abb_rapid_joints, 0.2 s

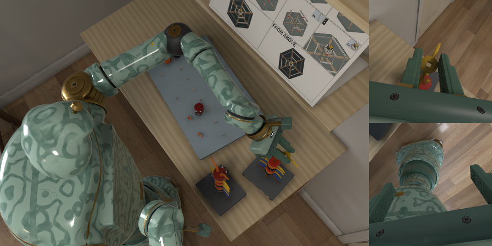R joints 116 46 -80 139 -102 116 -123, 282 -159 293, 0 0 -100, 0 -100 0, 110. L joints 105 25 -95 93 -128 61 29, 616 12 271, 59 -40 -70, -55 -84 1, 25. Torso joints 341. Base. Camera 399 -243 1187, -6 40 -92, 99 -10 -11
T_ROB_R: MoveAbsJ [116.4,46.0,-80.5,139.5,-101.7,116.2,-123.1], vmax, fine, tool0;
T_ROB_R: g_MoveTo 110.0;
T_ROB_L: MoveAbsJ [105.4,25.3,-95.2,92.8,-128.2,60.6,28.8], vmax, fine, tool0;
T_ROB_L: g_MoveTo 24.5;
Set_torso [341.2];
Set_base [0.0,0.0,0.0];

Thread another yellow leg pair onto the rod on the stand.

T_ROB_R: MoveAbsJ [116.4,46.0,-80.4,139.5,-101.7,116.2,-123.0], vmax, fine, tool0;
T_ROB_L: MoveAbsJ [105.6,26.6,-95.3,95.6,-129.5,61.1,30.4], vmax, fine, tool0;
T_ROB_L: g_MoveTo 14.7;
Set_base [-0.1,0.2,0.0];
